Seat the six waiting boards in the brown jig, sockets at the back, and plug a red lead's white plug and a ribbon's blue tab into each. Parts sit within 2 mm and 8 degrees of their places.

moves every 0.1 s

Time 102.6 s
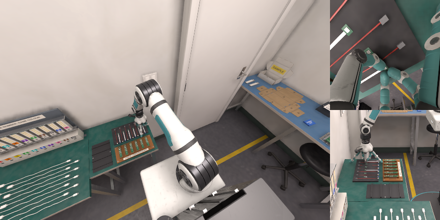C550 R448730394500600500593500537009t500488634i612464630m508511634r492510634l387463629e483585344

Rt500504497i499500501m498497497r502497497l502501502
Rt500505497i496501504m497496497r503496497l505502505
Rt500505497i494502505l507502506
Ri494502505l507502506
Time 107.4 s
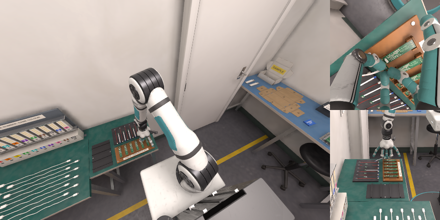C550 R461722358500600500408500460009t500488633i593470643m508511634r492510634l406470643e485564330

R504511493
R503508496
R502506498
hold
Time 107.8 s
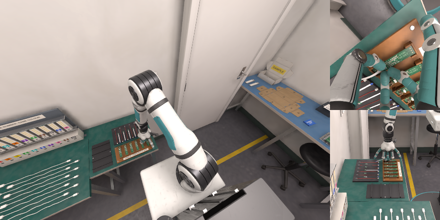C550 R461726356500600500408500460009t500488633i593470643m508511634r492510634l406470643e483567332

hold
hold
hold
hold
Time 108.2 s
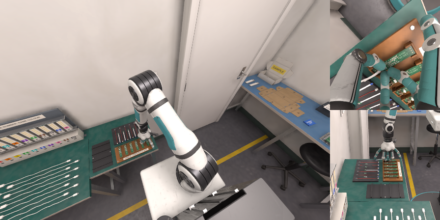C550 R461726356500600500408500460009t500488633i593470643m508511634r492510634l406470643e483567332

hold
hold
Rt500502499m499498499r501498499
Rt500499500m500501500r500501500
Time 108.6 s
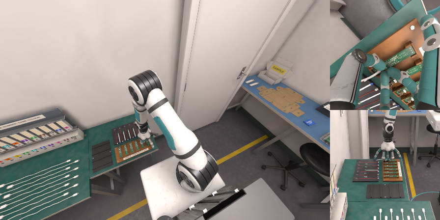C550 R461726357500600500408500460009t500488634i593470643m508510634r492510634l406470643e483567332

hold
Rt500499500m501501500r499501500
Rt500497500i507498496m502502500r498502500l493498496
Rt500496499i513496492m502503499r497503499l488496492
